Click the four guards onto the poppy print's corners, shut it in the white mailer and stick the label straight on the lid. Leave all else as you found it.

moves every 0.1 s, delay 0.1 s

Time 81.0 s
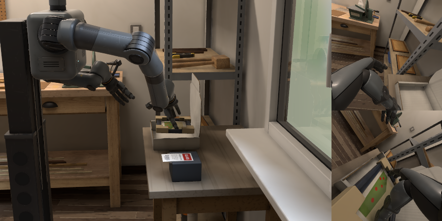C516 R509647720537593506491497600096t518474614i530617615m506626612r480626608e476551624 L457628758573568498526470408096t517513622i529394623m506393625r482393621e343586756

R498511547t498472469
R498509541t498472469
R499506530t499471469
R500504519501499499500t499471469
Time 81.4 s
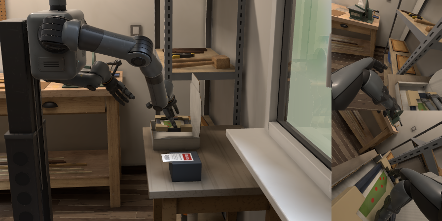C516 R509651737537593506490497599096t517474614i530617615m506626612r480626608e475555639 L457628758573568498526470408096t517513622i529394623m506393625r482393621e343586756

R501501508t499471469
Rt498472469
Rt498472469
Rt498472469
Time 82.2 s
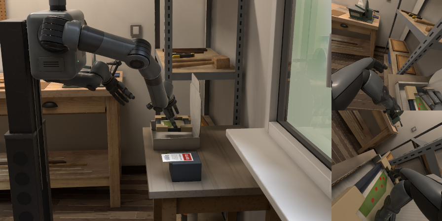C516 R509654740537592507489497599096t517474614i530617615m506626612r480626608e473559644 L457628758573568498526470408096t517513622i529394623m506393625r482393621e343586756

R503523497t499471469
R503524498t499471469
R503522498t499471469
R501519499500499501500t498472469
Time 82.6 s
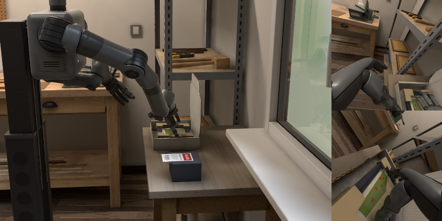C516 R511665739537593507489497599096t518474614i530617615m506626612r480626608e468569646 L457628758573568498526470408096t517513622i529394623m506393625r482393621e343586756

R501514499t498472469
R500509500t498472469
R499504500t498471469
Rt498471469
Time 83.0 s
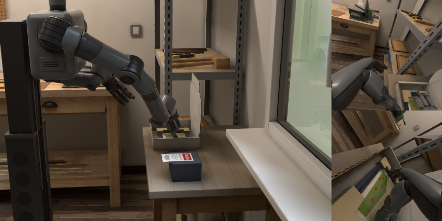C516 R511669739536593509488495599096t518474614i530618615m506626612r480626608e465574648 L457628757573568498526470408096t517513622i529394623m506393625r482393621e343586756

Rt499471469
Rt499471469
Rt499482488i502516491m500497503r500497503
Rt499498500i500501502m500491507r501492507
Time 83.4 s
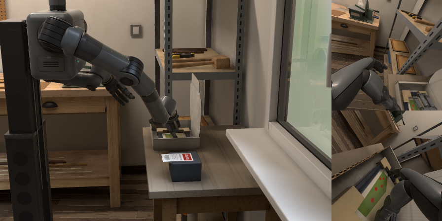C516 R511669739536593509488495599096t518474614i530618615m506626612r480625609e465574647 L457628757573568498526470408096t517513622i529394623m506393625r482393621e343586756

Rt499506504i499494506m500488509r501488509
Rt499507504i499490507m500487508r501487508
Rt500507504m500486508r501487506
Rt500504502i499491504m500486506r501494503
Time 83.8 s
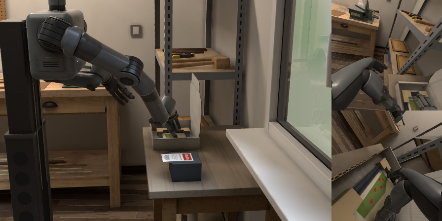C516 R511668740536593510488494599096t517481619i529610622m506618620r482610619e466574647 L457628757573568498526470408096t517513622i529394623m506393625r482393621e343586756

Rt500503501m500491504r500496502
Rt500503501m500489503r500497501
Rt500504502
Rt500504502
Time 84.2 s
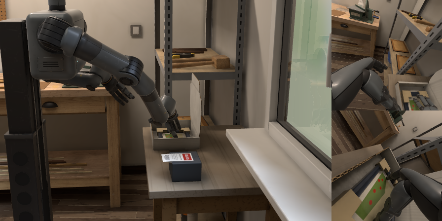C516 R510668740536593510488494599096t517483620i529606624m506617621r482605621e466574647 L457628758573568498526470408096t517513622i529394623m506393625r482393621e343586756

Rt500505502
Rt500505502
hold
Rt501502501m500495501
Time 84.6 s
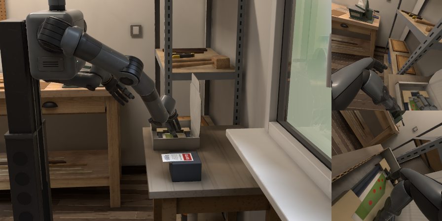C516 R510668740536593510488494599096t516486621i529605624m506617621r482605621e466574647 L457628758573568498526470408096t517513622i529394623m506393625r482393621e343586756

Rt501515504i499491503m500490502
Rt501527505i499485504m500486503
Rt501532504i499482504m500484503
Rt503526503i499486503m500489503
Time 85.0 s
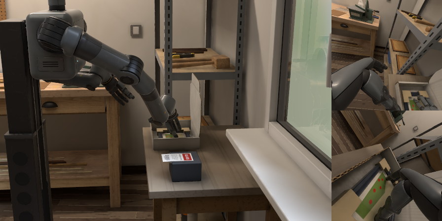C516 R511668740537593509488495599086t513500625i528600625m506604624r482605621e466572648 L457628757573568498525470408096t517513622i529394623m506393625r482393621e343586756

R501505498t504510502i500493502
R501498498499500500500t504498500i500498500m500499501
R501489499t504492499i501500500m500502500
R501478500t502489499i501504499m500503500
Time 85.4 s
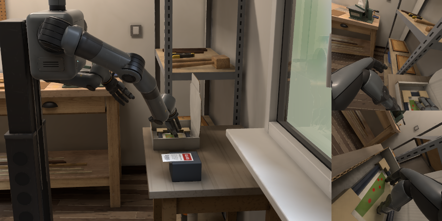C516 R511665739537593508488496599076t517506626i528596626m506600625r482605621e468570646 L458628758573568498526470408096t517513622i529394623m506393625r482393621e343586756

R500473499t500483497i501508498m500505500
R499477499
R499488499
R500497500m500501499
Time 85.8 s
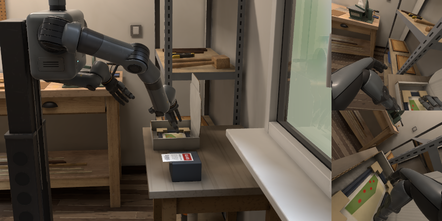C516 R511656739537593508488496599096t517490623i529604624m506605625r482605621e472561644 L457628757573568498526470408096t517513622i529394623m506393625r482393621e343586756

hold
R500500500
R500497500
R500494500
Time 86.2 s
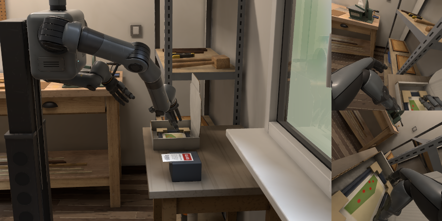C516 R511656739537593508488496599096t516489622i529604624m506605624r482605621e472560644 L457628758573568498526470408096t517513622i529394623m506393625r482393621e343586756

hold
R501499501
hold
R500500500
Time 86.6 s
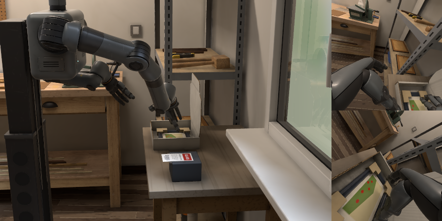C516 R511655739537593508488496599096t516489622i529604624m506605624r482605621e473559644 L457628758573568498526470408096t517513622i529394623m506393625r482393621e343586756

R499500499
R499505492
R500511482
R501514476
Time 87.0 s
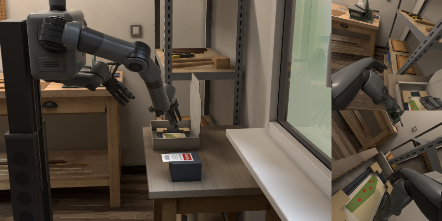C516 R511657736537593508488497599096t516489622i529604624m506605624r482605621e473561641 L457628758573568498526470408096t517513622i529394623m506393625r482393621e343586756

R500514475
R500509478
R501504482
R502502482
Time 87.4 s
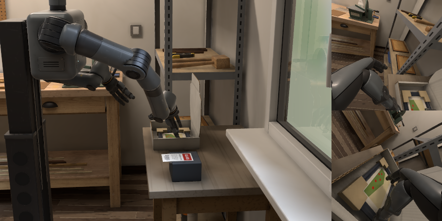C516 R511661726537593508488496599096t516489622i529604624m506605624r482605621e472565632 L457628757573568498526470408096t517513622i529394623m506393625r482393621e343586756

R502502480
R503501475
R504500470
R504500468t501497499
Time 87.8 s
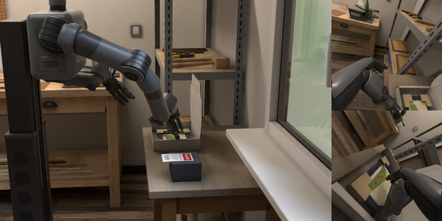C516 R512661716537593508488496599096t517491623i529604624m506605624r482605621e472565622 L457628758573568498526470408096t517513622i529394623m506393625r482393621e343586756

R504500468
R504500469t501496499
R504500469
R504500469t500496499
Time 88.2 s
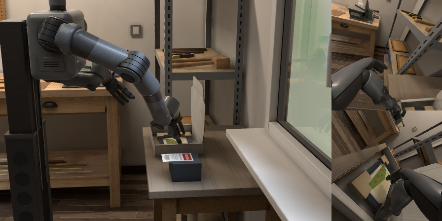C516 R514661702537593508488496599096t517490623i529604624m506605624r482605621e470564611 L457628758573568498526470408096t517513622i529394623m506393625r482393621e343586756

R505500469
R504501472
R503501476t499496498
R502499487
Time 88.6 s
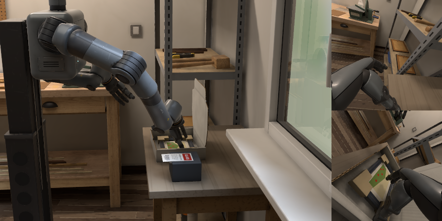C516 R515662690537593508488496599096t517489623i529604624m506605624r482605621e468563602 L457628758573568498526470408096t517513622i529394623m506393625r482393621e343586756

R501497498
R499491505
R499486506
R500481504t500502501
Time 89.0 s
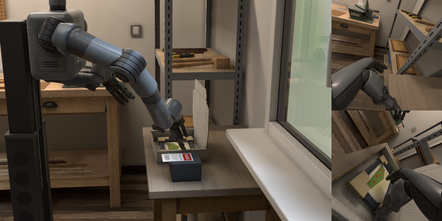C516 R515658690537593508488496599096t517486621i529604624m506605624r482605621e469560602 L457628758573568498526470408096t517513622i529394623m506393625r482393621e343586756

R500478502
R499484501t500503501
R499494501
hold
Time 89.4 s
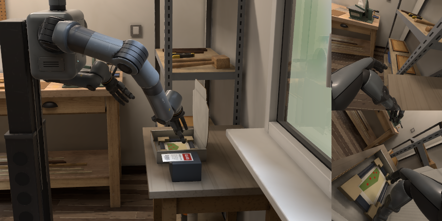C516 R515652691537593508488497599096t517489622i529604624m506605624r482605621e470554601 L457628758573568498526470408096t517513622i529394623m506393625r482393621e343586756

hold
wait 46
Rt500499500i500501499r500501500
Ri500502499m500501500
Rt500498500m500502500r500502500
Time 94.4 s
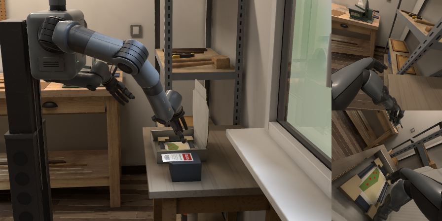C516 R515652691537593508488497599096t517489622i529604624m506605624r482605621e470554601 L457628758573568498526470408096t517513622i529394623m506393625r482393621e343586756

hold
hold
hold
hold
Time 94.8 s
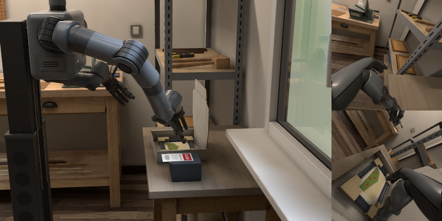C516 R515652691537593508488497599096t517487622i529602625m506607624r482607621e470554601 L457628758573568498526470408096t517513622i529394623m506393625r482393621e343586756

R499490493501501501500t500502500i500499500m500497500r500498500 L508498498503506501500t500498501i500502501m500502500r500502500
R499478485502503502500t500507502i499494500m500492500r501492500 L517496497505512502500t500493502i499507501m500508500r501508500
R499466477503505504500t500512502i499490500m500487501r501488500 L525494495507516504500t500489501i499511501m500512500r501512500
R498459472504505505500t500516501m500487500r501488500 L530491494509520505500t500489501i499512500m500512500r501512500e527516525
